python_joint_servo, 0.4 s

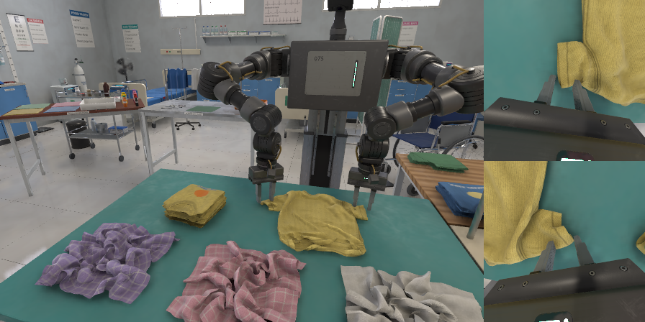R joints 85 25 -114 100 -65 -9 129, 482 -195 802, 0 0 -100, 57 -82 0, 37. L joints 84 17 -115 106 -66 -13 165, 438 129 803, 0 0 -100, -23 -97 0, 34. Torso joints 751. Base. Camera 1306 -47 1277, -89 -25 -37, -27 96 0
right.servo_j([1.475, 0.439, -1.994, 1.744, -1.128, -0.163, 2.257])
right.gripper.move(0.037)
left.servo_j([1.467, 0.289, -2.000, 1.851, -1.152, -0.222, 2.873])
left.gripper.move(0.034)
torso.move(0.751)
base.move(0.000, 0.000, 0.000)

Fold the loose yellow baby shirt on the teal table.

right.servo_j([1.463, 0.437, -1.997, 1.734, -1.121, -0.170, 2.249])
right.gripper.move(0.036)
left.servo_j([1.456, 0.287, -2.004, 1.838, -1.146, -0.229, 2.863])
base.move(0.000, 0.000, -0.001)
